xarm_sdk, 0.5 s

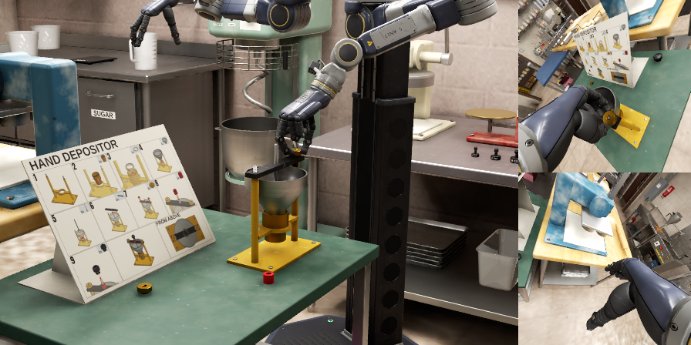R 483 -237 1198, 0 0 -100, 100 0 0, 96, tips 15 -12 123, 21 106 124, 4 106 125, -13 107 122, -28 104 102. L 377 366 1007, 0 0 -100, -100 6 0, 16, tips 3 -33 122, 25 -66 125, 5 -63 124, -10 -43 56, -22 -41 51. Base. Camera 1233 1873 1419, -44 -86 -26, -89 45 0
right.set_servo_cartesian([483.1, -236.8, 1197.7, 179.8, 0.1, 89.9])
right.set_gripper_position(850)
right.move_thumb(15.0, -12.0, 123.1)
right.move_index(21.1, 105.7, 124.2)
right.move_middle(4.0, 106.3, 125.3)
right.move_ring(-12.5, 106.7, 121.6)
right.move_little(-28.1, 104.4, 102.2)
left.set_servo_cartesian([377.4, 365.7, 1007.2, 180.0, 0.0, -93.2])
left.set_gripper_position(145)
left.move_thumb(3.2, -33.5, 121.8)
left.move_index(25.1, -66.5, 125.2)
left.move_middle(5.5, -63.2, 123.9)
left.move_ring(-10.0, -43.2, 55.8)
left.move_little(-21.7, -41.5, 50.7)
base.move(0.0, 0.0, 0.0)

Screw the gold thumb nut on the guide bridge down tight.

right.set_servo_cartesian([482.8, -238.6, 1197.4, 179.8, 0.0, 89.9])
right.move_thumb(14.9, -12.0, 123.1)
left.set_servo_cartesian([376.2, 361.0, 1007.0, 179.9, -0.1, -93.3])
left.set_gripper_position(311)
left.move_thumb(15.5, -20.5, 124.6)
left.move_index(24.2, -71.3, 125.2)
left.move_middle(5.8, -69.7, 124.7)
left.move_ring(-10.0, -41.5, 61.1)
left.move_little(-21.2, -39.5, 54.7)
base.move(0.0, -0.3, 0.0)
